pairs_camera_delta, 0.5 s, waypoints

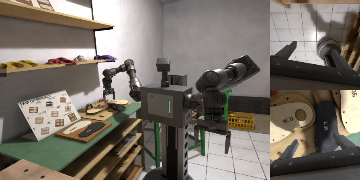R -257 107 1721, 9 95 31, 63 -30 72, 110. L 326 240 720, 5 97 22, -78 -10 61, 110. Base. Camera 568, -5 -97 -22

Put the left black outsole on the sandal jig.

R: position x=+0 y=-1 z=+1 rotation rx=+0.0 ry=+0.1 rz=+0.1 | L: position x=+0 y=-1 z=+0 | base forward=+0 left=+0 turn_left=-4.8
